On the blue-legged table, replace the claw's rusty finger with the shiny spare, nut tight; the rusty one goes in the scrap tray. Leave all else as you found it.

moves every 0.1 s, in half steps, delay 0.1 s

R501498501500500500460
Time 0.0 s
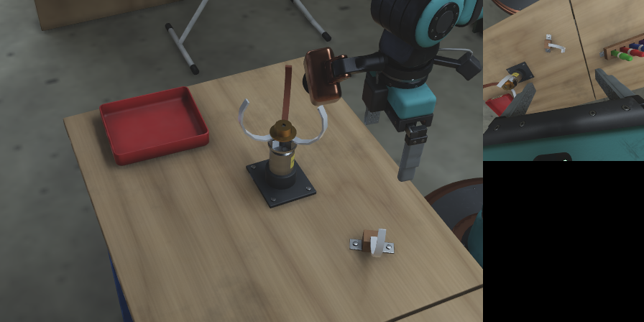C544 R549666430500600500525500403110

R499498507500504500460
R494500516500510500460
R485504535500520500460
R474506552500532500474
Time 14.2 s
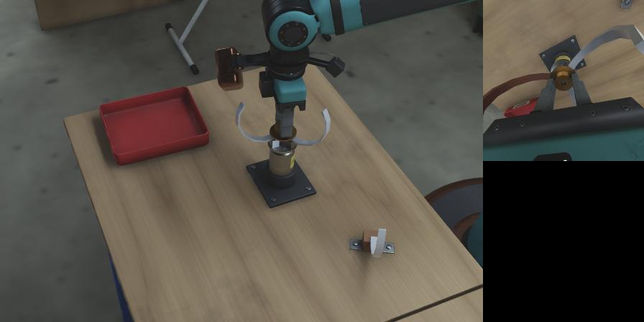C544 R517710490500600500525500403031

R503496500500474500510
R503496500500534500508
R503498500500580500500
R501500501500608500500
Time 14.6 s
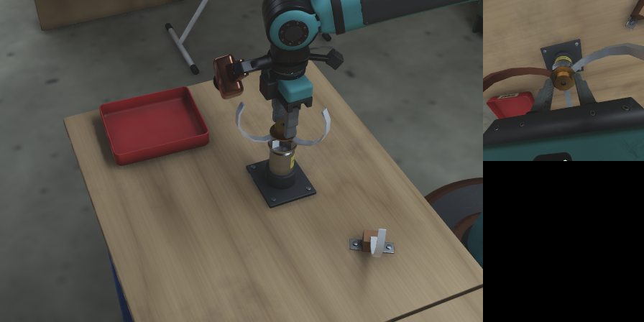C544 R517709490500600500533500406039

R501498501500614500500
R503498500500614500500
R501498499500614500500
R501498499501614499500
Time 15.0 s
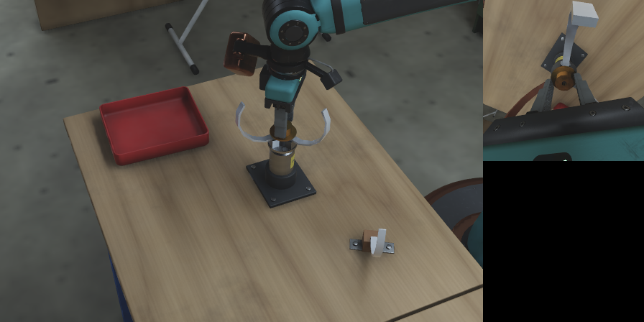C544 R517710490500600499452499412039

R501498499501608499500
R503498500500572500500
R503498500500526500461
R501496501500466500500
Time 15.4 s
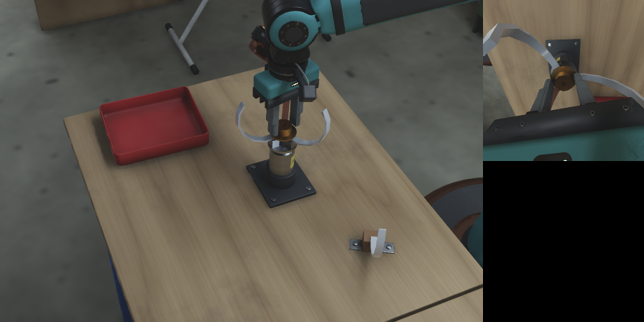C544 R517710490500600499416499446031

R503498503501420499500
R503498503501392501500
R501498501501384501500
R503498500501382501500
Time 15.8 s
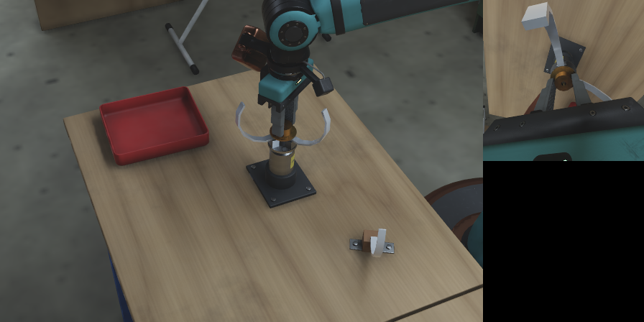C544 R517710490500600500452500412030

R503498500500384500500
R503498500500386500500
R503496500500394500500
R503498500500428500500
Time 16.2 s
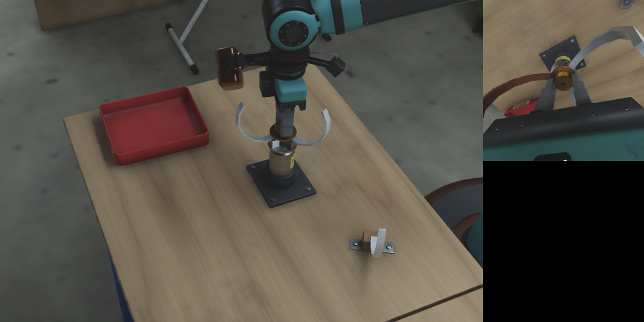C544 R517710490500600500525500403030

R503498500500474500510
R503498500500534500509
R503498500500580500500
R501496501500606500500
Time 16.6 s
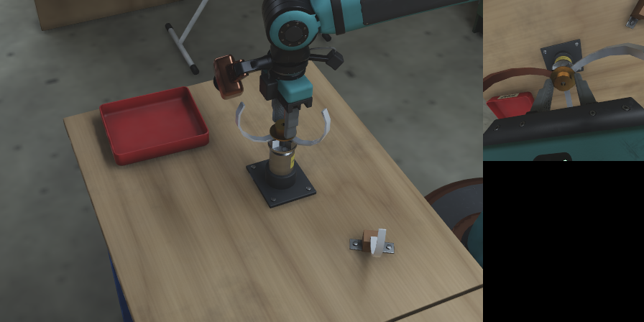C544 R517710490500600500533500405039

R501496501500614500500
R503498500500614500500
R501498499500614500500
R501498499501614499500
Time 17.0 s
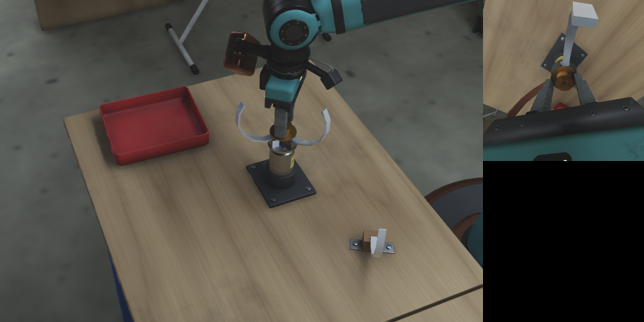C544 R517710490500600499452499412039

R500498500501608499500
R503498500500572500500
R503498500500526500461
R503498500500466500500
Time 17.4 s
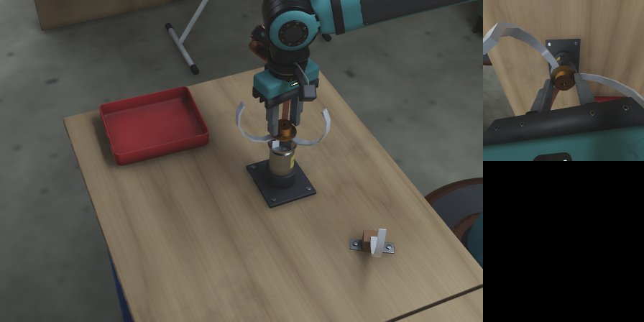C544 R517710490500600500416500446039

R500498500500420500500
R503498503501392501500
R501498501501384501500
R501498501501384501500
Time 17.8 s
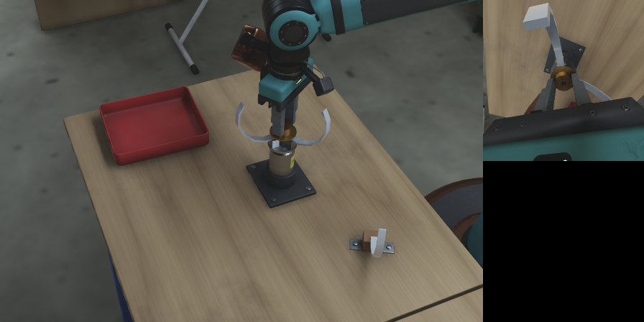C544 R517709490500600500461500408030

R501498501501384499500
R501498501500386500500
R501498501501394501500
R503498500501428501500
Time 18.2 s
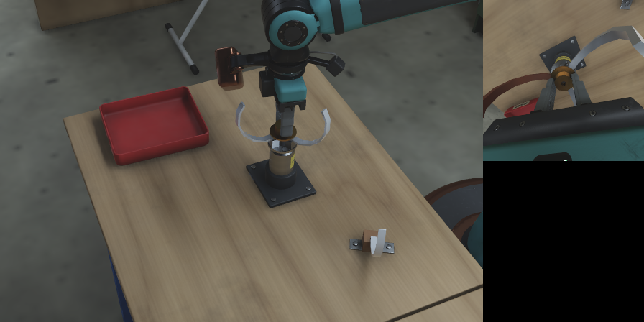C544 R517709490500600500533500406030

R503498500501466501500
hold
hold
hold
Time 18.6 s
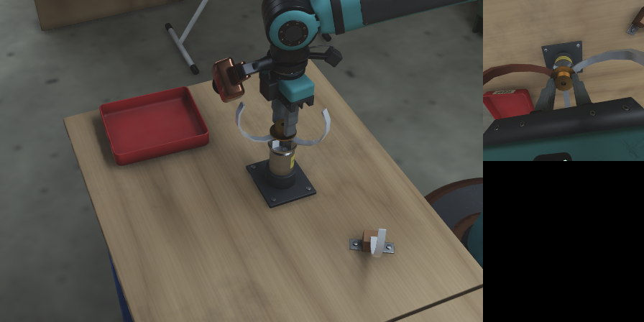C544 R517709490500600500547500412030

R503498500500542500510
R503498500500584500509
R503498500500610500500
R500498500501614501500
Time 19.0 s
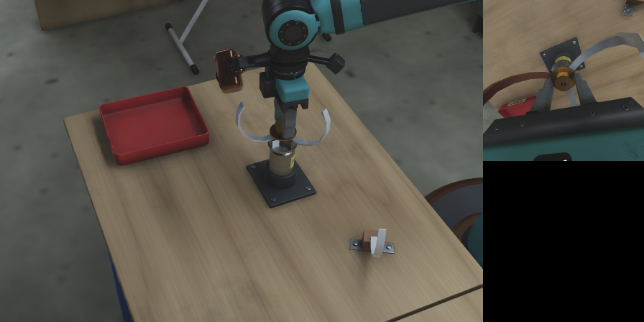C544 R517709490500600500506500400039

R500498500501614501500
R501498499500614500500
R503498500500614500500
R503498500500608500500
